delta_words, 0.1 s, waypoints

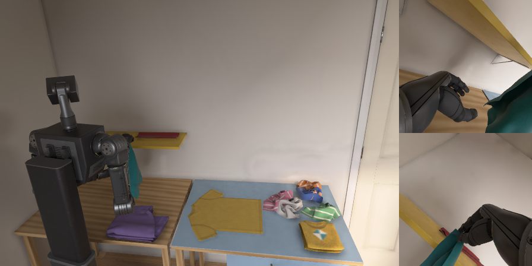R -468 654 1614, -1 58 82, 0 -82 58, 0, tips 12 30 106, 18 41 105, 4 41 107, -11 39 103, -23 40 92. L -564 911 1679, 94 31 -13, -13 -1 -99, 36, tips 13 -15 105, 18 -63 106, 3 -64 105, -10 -64 102, -23 -66 92. Base. Camera 1906, -2 36 93, 100 5 0

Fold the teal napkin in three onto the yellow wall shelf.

R right 0 open 1t501520493i499491497m500493496r500500500l500501500 L right 19 down 2 near 4t500500500i500500500r500500501l500500500 B501500500
